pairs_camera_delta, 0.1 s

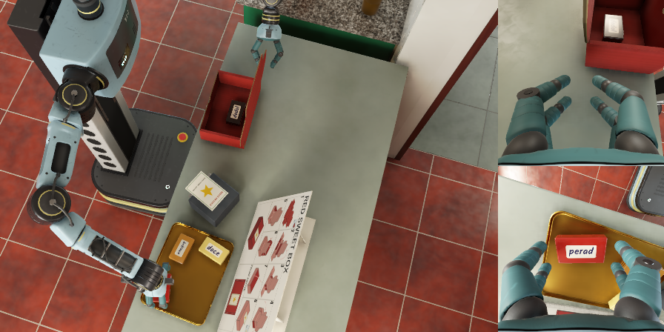R -265 359 1613, 0 35 94, 3 -94 35, 96, tips 19 -56 131, 19 56 131, -19 56 131, -19 -56 131. L 60 -358 1873, -9 92 39, -99 -12 4, 30, tips 18 23 131, 19 -23 131, -19 -23 131, -19 23 131. Base. Camera 1685, 0 -35 -94

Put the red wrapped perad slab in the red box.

R: position x=-1 y=+7 z=+18 rotation rx=-0.2 ry=+0.1 rz=+0.0 grip=+1 thumb thumb_x=+0 thumb_y=+0 thumb_z=+0 index index_x=+0 index_y=+0 index_z=+0 middle middle_x=+0 middle_y=+0 middle_z=+0 | L: position x=+0 y=+0 z=+0 grip=+1 thumb thumb_x=+0 thumb_y=+0 thumb_z=+0 index index_x=+0 index_y=+0 index_z=+0 middle middle_x=+0 middle_y=+0 middle_z=+0 ring ring_x=+0 ring_y=+1 ring_z=+0 | base forward=+0 left=+0 turn_left=+0.0
